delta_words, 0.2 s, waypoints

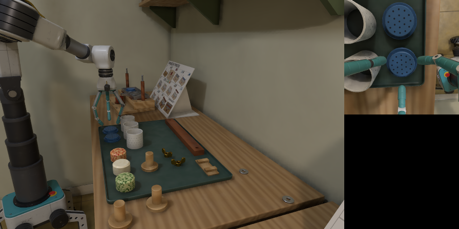R -279 369 992, 0 100 0, -97 0 24, 63, tips 0 -38 199, 33 19 199, -33 19 199. Base. Camera 426, 0 32 95, 100 -1 0

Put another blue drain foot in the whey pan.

R down 6 near 1 open 1t500500500i500500500m500500500 B500500500
